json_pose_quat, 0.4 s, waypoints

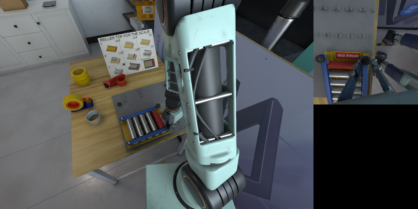R 327 44 83, 1 1 -100, -80 -60 -1, 26. Camera -6 132 734, 59 -3 -80, -6 -100 0
{"arm": {"position": [0.327, 0.044, 0.083], "rotation": [0.005, -0.895, 0.447, -0.001], "gripper": 0.026}}

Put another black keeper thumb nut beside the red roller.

{"arm": {"position": [0.327, 0.037, 0.083], "rotation": [-0.002, -0.583, 0.812, -0.008], "gripper": 0.022}}
